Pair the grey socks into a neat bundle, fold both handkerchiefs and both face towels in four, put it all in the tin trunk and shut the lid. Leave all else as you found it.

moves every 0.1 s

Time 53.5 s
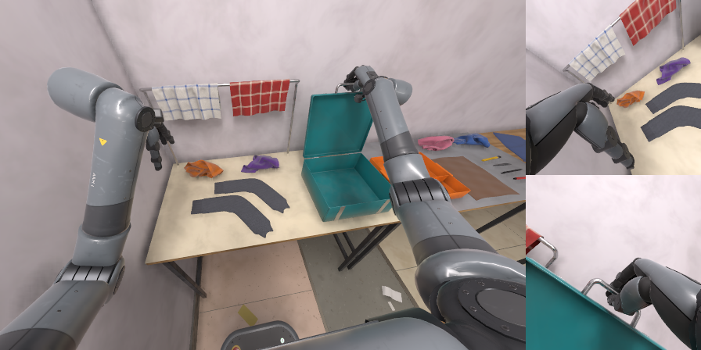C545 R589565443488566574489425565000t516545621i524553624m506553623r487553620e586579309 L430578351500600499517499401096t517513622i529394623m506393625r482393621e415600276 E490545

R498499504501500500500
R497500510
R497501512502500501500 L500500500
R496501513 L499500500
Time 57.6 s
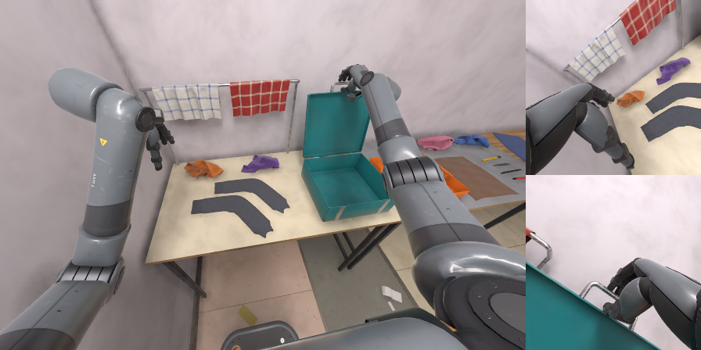C545 R587565452487563577489422562023t517528623i525567625m506568625r486567621e580569315 L430578351500600499517500401096t517513622i529394623m506393625r482393621e415600276 E490545

Rt500492501
Rt500491501i500502500
hold
Rt500489501i500503500m500503500r500503500
R500502500t500488501
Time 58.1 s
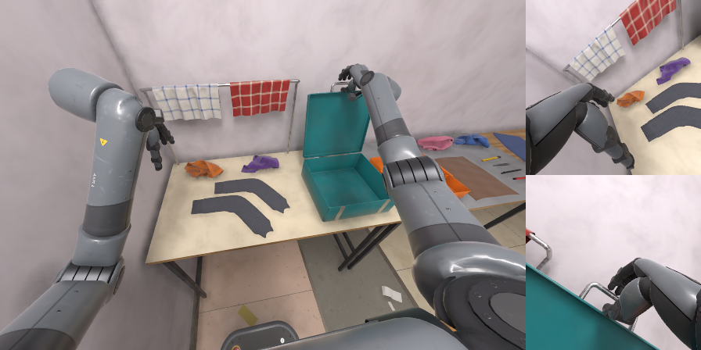C545 R587565452487563577489422562028t517526623i526570625m506570625r485570621e580569315 L430578351500600499517500401096t517513622i529394623m506393625r482393621e415600276 E490545

Rt500487501
hold
Rt500488501
Rt500488501
Rt500487501
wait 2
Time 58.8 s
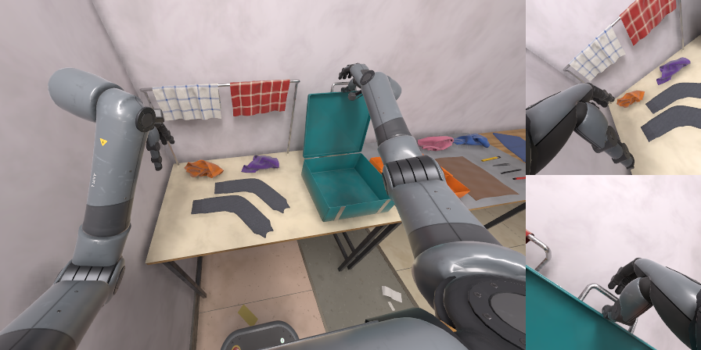C545 R587564452487562577489422562033t517523623i526572625m506572625r485573621e580569316 L430578351500600500517500401096t517513622i529394623m506393625r482393621e415601277 E490545

R500500500t500487501
R500497498
R501497494
R502498490
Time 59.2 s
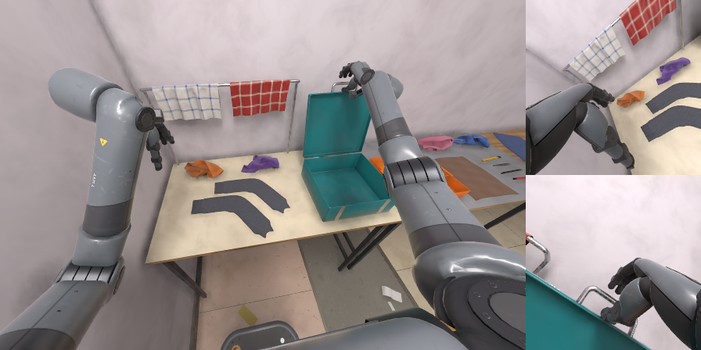C545 R587563451487563577489422562038t517518624i526572625m506572625r485573621e581570315 L430578351500600499517499401096t517513622i529394623m506393625r482393621e415600276 E490545

R502499488
R502499487t500494500
R503498481t499496500
R504496475t499497500
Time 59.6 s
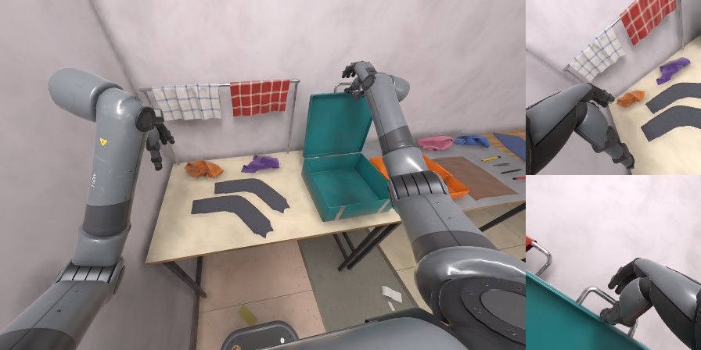C545 R588561445487563577489422562039t517516624i526572625m506572625r485573621e585577310 L430578351500600499517499401096t517513622i529394623m506393625r482393621e415600276 E490545

R506495471t499498500
R504495470t500499500i500501500m500501500
R492502468496499499500t500505500
R480512466492498498500i500501500r500501500
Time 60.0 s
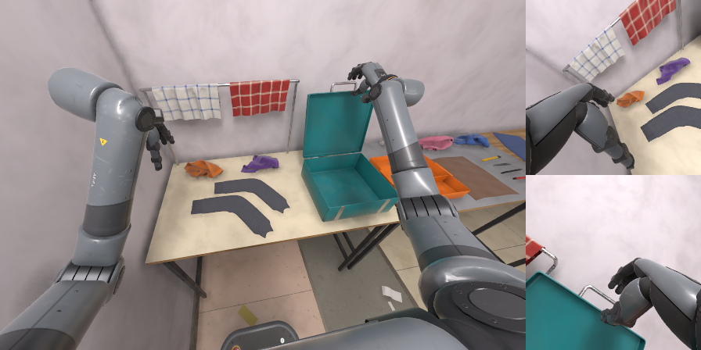C545 R588560433487565575489424564041t516516624i526573625m506573625r485573621e591587302 L430578351500600499517499401096t517513622i529394623m506393625r482393621e415600277 E490545

R474518466490498497500 L499500500
R473518466490498497500i500501500m500501500r500502500e501522482
R473518465490498498500r500501500e501520483
R474519465490498498500t500500499i500501500m500502500r500501500
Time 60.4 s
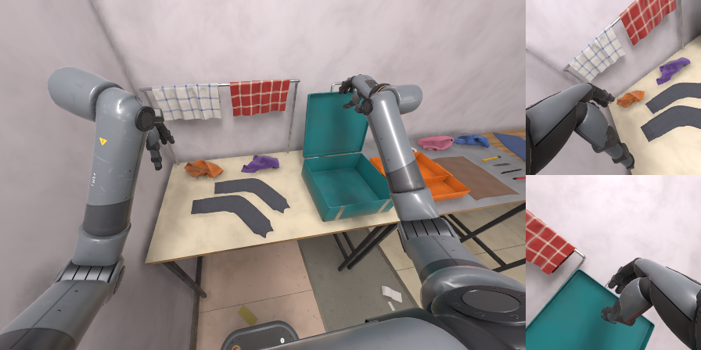C545 R578568417488575565484434573038t516519624i526574625m506574625r485574621e592596294 L430578351500600499517499401096t517513622i529394623m506393625r482393621e415600277 E490545

R475519465490498498500i500501500
R474518465490497498500t500499500i500501500r500501500
R474518465490497497500i500501500r500501500
R473519465490498497500t500498500i500502500m500501500r500502500
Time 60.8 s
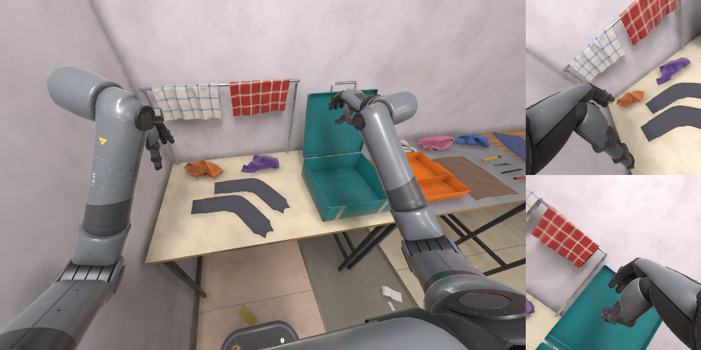C545 R567576402489584554480445581040t516519624i526575625m506575625r485575621e594601286 L430578351500600499517499401096t517513622i529394623m506393625r482393621e415600277 E490545

R474519466489498498500i500501500
R474519466489498498500i500501500m500501500
R474519466490498497500i500501500
R474519466490498497500t500499500m500501500r500501500
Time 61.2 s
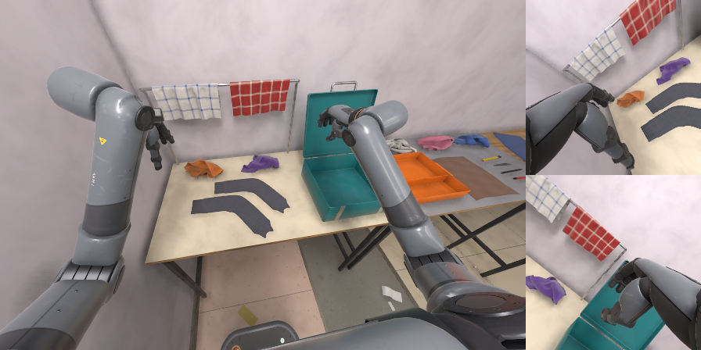C545 R556585387492591541476458588043t516517623i526576625m506576625r485576621e594605281 L430578351500600499517499401096t517513622i529394623m506393625r482393621e415600277 E490545

R474518466490498498500i500501500
R474519465489497498500t500498500i500501500m500502499r500502500
R475518466490497497500i500501500r500501500
R475518466490498497500i500502500m500502500r500501500
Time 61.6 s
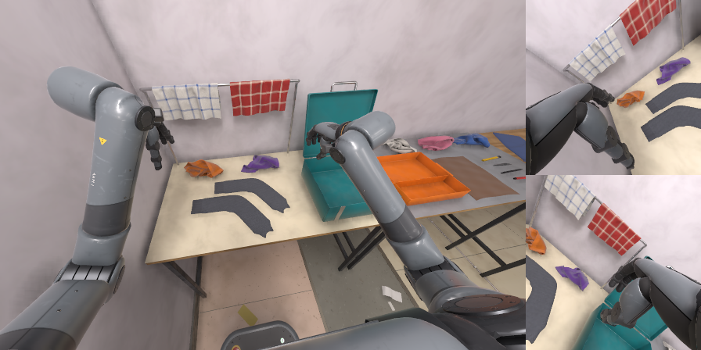C545 R545593372494596527472473592045t516516623i526577625m506578624r485578621e594608277 L430578351500600499517499401096t517513622i529394623m506393625r482393621e415600277 E490545

R475518467490498498500r500501500
R474519467490498498500t501499500r500502500
R474519466490498498500i500501500r500501500
R475519466490498497500t500498500i500501500m500501500r500501500
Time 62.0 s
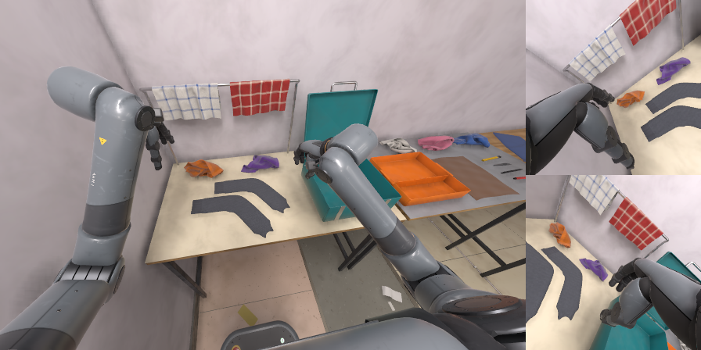C545 R534601357497599513469487594048t517515623i526579625m506579625r485579621e593610275 L430578351500600499517499401096t517513622i529394623m506393625r482393621e415600277 E490545

R475519466490498497500r500501500
R476517469490498498500t500499500
R485511480
hold
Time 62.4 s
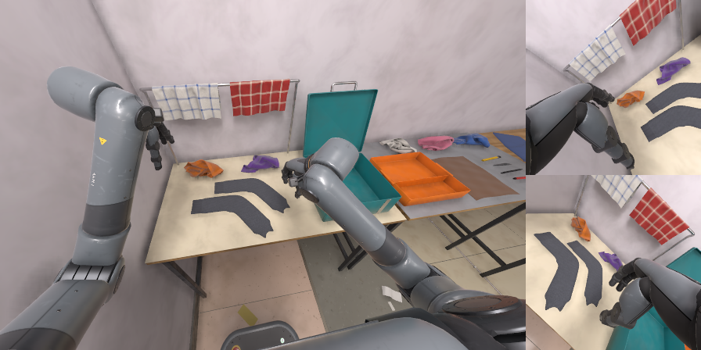C545 R525608344500600501467499594049t517514623i527579625m506580625r484580621e590612274 L430578351500600499517500401096t517513622i529394623m506393625r482393621e415600277 E490545

R500500500499500500500
hold
hold
R500500500
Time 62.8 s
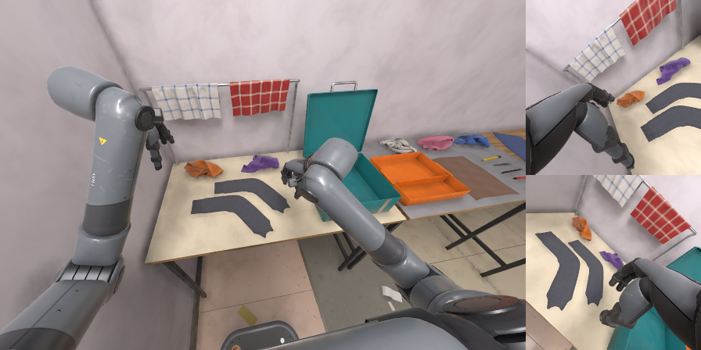C545 R525608344500600500467500594050t517514623i527579625m506580625r484580621e590612274 L430578351500600499517500401096t517513622i529394623m506393625r482393621e415600277 E490545

hold
R500501500
hold
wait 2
R500500500 B500500498
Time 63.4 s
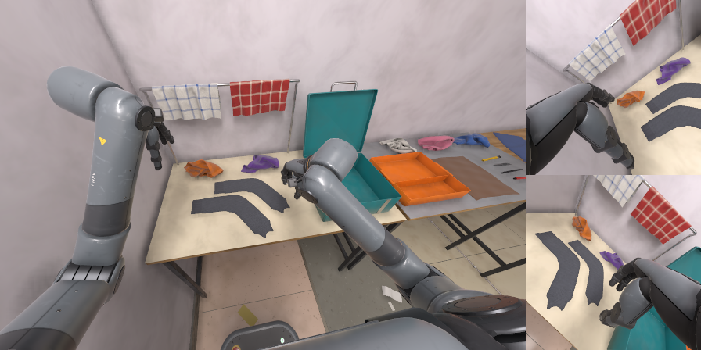C545 R525608344500600500467500594050t517514623i527579625m506580625r484580621e590612274 L430578351500600499517500401096t517513622i529394623m506393625r482393621e415600277 E490545

B501500489
B501500476
L502500501 B502500462
R503500500 B502500451
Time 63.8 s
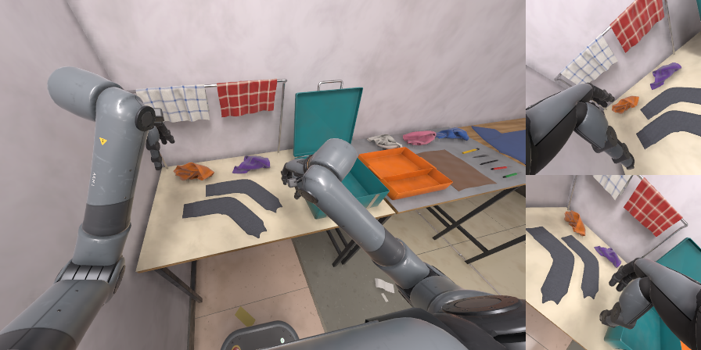C545 R525608344500600500467500594050t517514623i527579625m506580625r484580621e589612276 L431578352500600500517500401096t517513622i529394623m506393625r482393621e415600275 E490545

R503500500 B503500441
B503500433
L501499500 B504500428
B504500424
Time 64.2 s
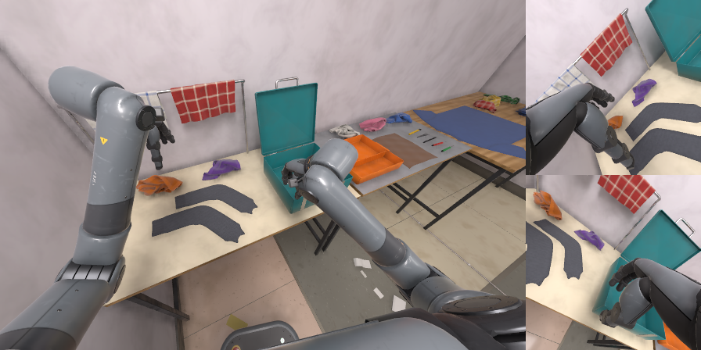C545 R525608344500600500467500594050t517514623i527579625m506580625r484580621e589612276 L431578352500600500517500401096t517513622i529394623m506393625r482393621e414600274 E490545

R501500500 L501500500 B504500422
B503500421
B503500422
B503500427
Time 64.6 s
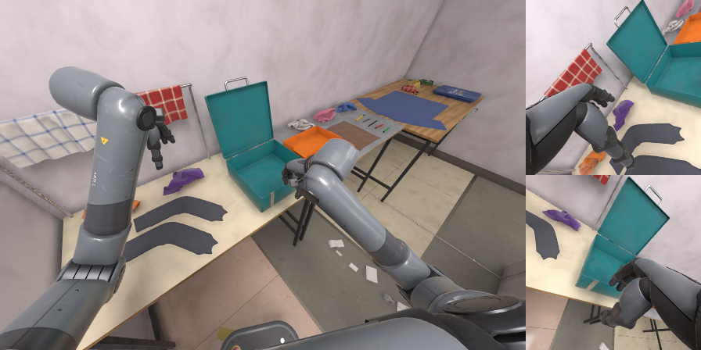C545 R525608344500600500467500594050t517514623i527579625m506580625r484580621e589612276 L431578352500600499517499401096t517513622i529394623m506393625r482393621e414600274 E490545

B504500434
B503500443
B503500453
R498500500 B502500464
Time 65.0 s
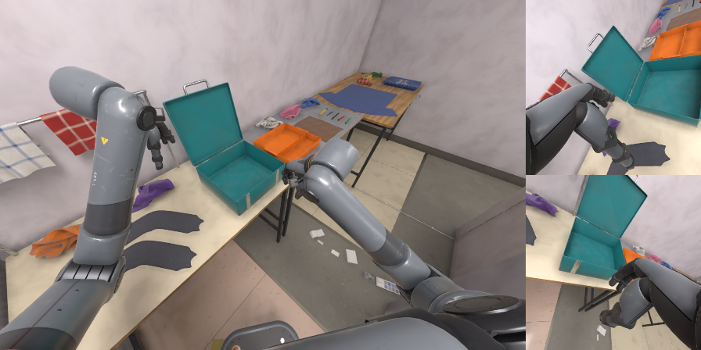C545 R525608344500600500467500594050t517514623i527579625m506580625r484580621e589612274 L431578352500600499517499401096t517513622i529394623m506393625r482393621e415600275 E490545

L498500499 B501500476
L498500499 B500500488
R498499499 L498500498 B506500498
B518500501
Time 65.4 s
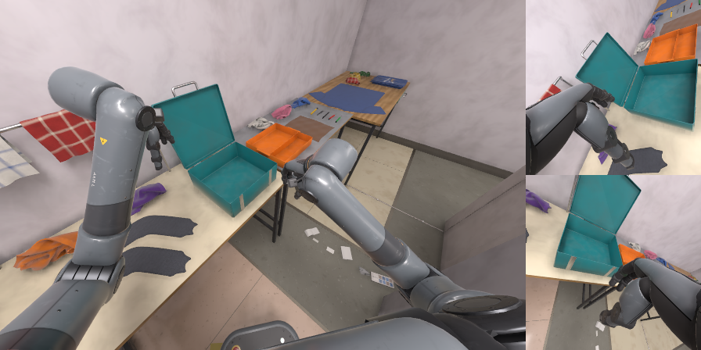C545 R525608344500600500467500594050t517514623i527579625m506580625r484580621e590612274 L430577352500600500517500401096t517513622i529394623m506393625r482393621e415600277 E490545

B533500501
B546500500
B554500499
B557500499
